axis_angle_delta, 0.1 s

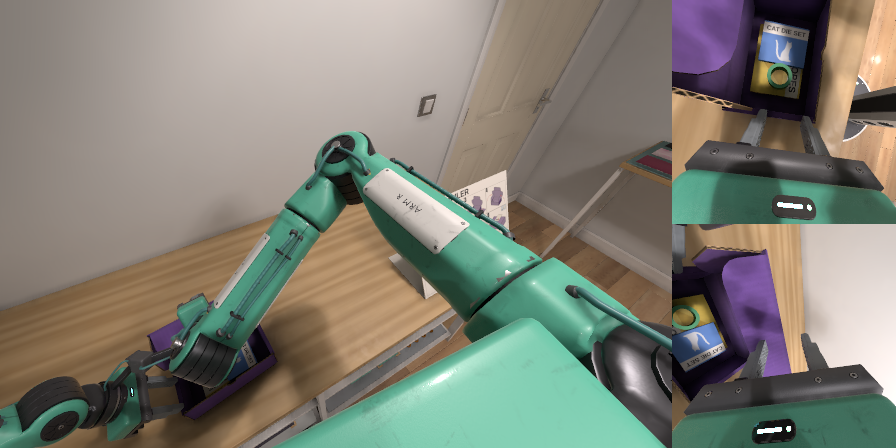R 488 136 211, 78 19 -60, 58 13 80, 50. L 393 250 75, 10 -46 -88, -98 -21 -1, 50. Base. Head -23 45. Camera 125 -31 748, 65 -28 -70, -39 -92 0

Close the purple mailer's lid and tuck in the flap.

right position: 1.0 0.2 -1.4; rotation: -0.24 0.97 0.00 9.7; gripper: 5.0
left position: 0.0 0.1 -1.5; rotation: 0.96 0.27 -0.01 1.3; gripper: 5.0
base: 0.0 0.0 0.0
head: 0.1 0.0
